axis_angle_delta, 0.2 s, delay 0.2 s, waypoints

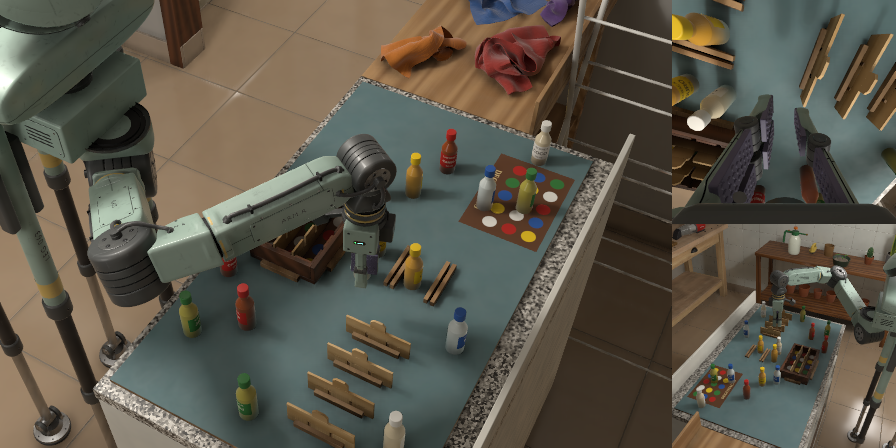R 686 36 142, 0 0 -100, 30 -95 0, 20. Base. Camera 1096 -781 1273, -33 58 -74, 87 49 0

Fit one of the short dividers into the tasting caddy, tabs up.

position: 4.4 -2.9 -1.1; rotation: -0.01 -0.02 -1.00 15.0
base: 0.0 0.0 0.0
